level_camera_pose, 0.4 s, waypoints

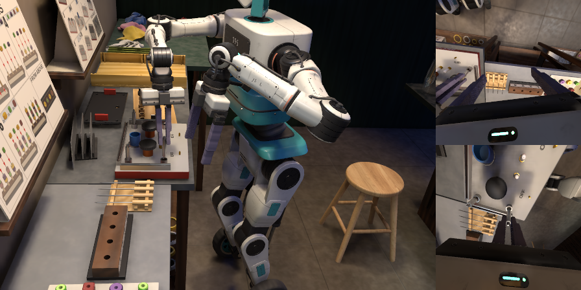R -125 682 1163, 6 97 -25, 97 0 25, 13. L -16 594 992, -20 98 -8, 37 0 -93, 128. Base. Camera 806, 3 51 86, 100 -7 0
R469670541506597475597500525013 L496648498480598492537500407128 B500500500

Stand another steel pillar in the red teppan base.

R468676541507596474597500526000
